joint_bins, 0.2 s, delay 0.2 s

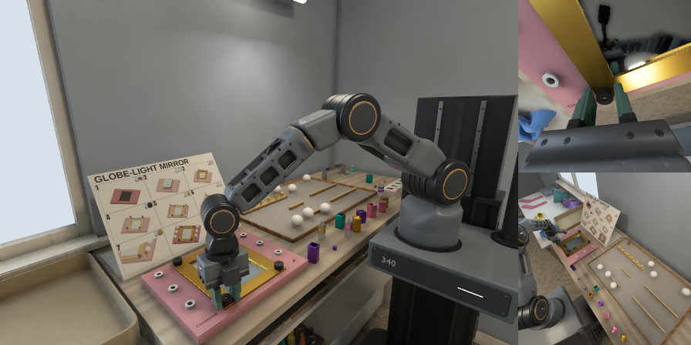R joints 26 51 76 1 53 78, 559 -244 46, 0 1 -100, -97 25 0, 31. Torso joints 499. Base. Camera 847 174 450, -67 -70 -25, -72 70 -3

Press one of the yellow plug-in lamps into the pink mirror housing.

128 123 129 128 132 128 106 128 128 128 128
